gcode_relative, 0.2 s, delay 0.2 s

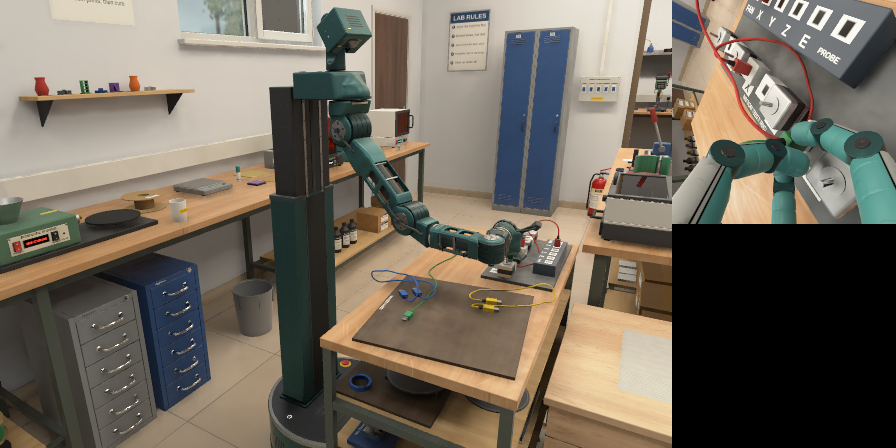R 570 110 78, 1 81 -59, 3 -59 -81, 13, tips 0 12 133, 14 8 151, -14 8 151. Base. Camera 861 -1283 593, -52 80 -30, 84 54 -2

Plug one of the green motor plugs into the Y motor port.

G91 G1 X-0.1 Y1.0 Z-4.9 A0.0 B0.0 C0.0 S0.0
